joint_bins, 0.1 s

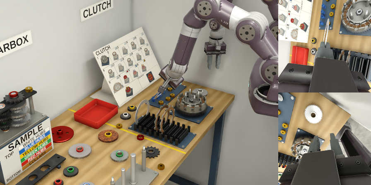R joints 22 25 30 112 -2 13 41, 352 -308 178, 0 -1 -100, -88 -47 1, 30. L joints -10 43 15 107 -63 -33 -34, 500 0 200, 36 -56 -75, -82 20 -54, 1. Torso joints 906. Base. Camera 90 1446 1019, 30 -81 -50, -94 -35 0

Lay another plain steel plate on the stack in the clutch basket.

128 127 128 128 128 129 128 81 122 128 134 138 157 108 96 0 127 128 128 128
